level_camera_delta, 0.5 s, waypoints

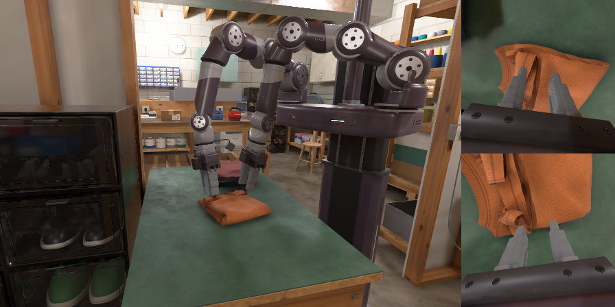R -58 305 760, 16 98 -13, 50 -19 -85, 36. L 60 303 829, -21 98 0, 50 11 -86, 36. Base. Camera 1178, 0 23 97, 100 -2 0

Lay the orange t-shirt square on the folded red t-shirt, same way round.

R554509413515500513500 L553510416491499493500 B500500500
